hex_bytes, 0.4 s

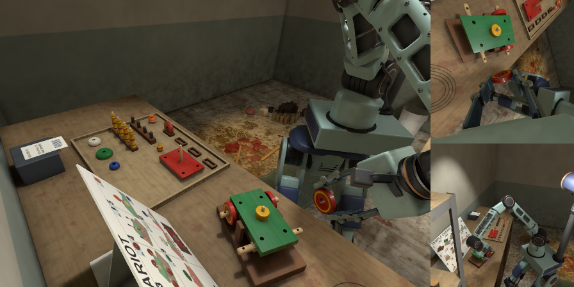R 261 373 352, -21 82 53, -30 -57 77, 54. Base. Camera 535, 3 56 83, 100 -4 0

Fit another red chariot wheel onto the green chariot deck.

83C7598F3800800800AF38008007FC
